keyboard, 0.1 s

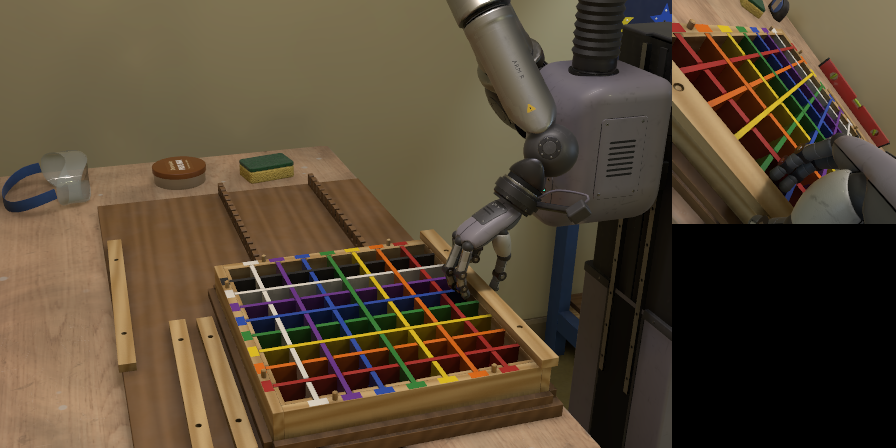R 190 559 1071, 0 100 0, -95 0 -31, 32, tips 13 17 105, 20 61 106, 5 62 106, -8 33 55. Base. Camera 636, 0 40 92, 100 0 0

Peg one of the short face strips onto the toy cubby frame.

> r5
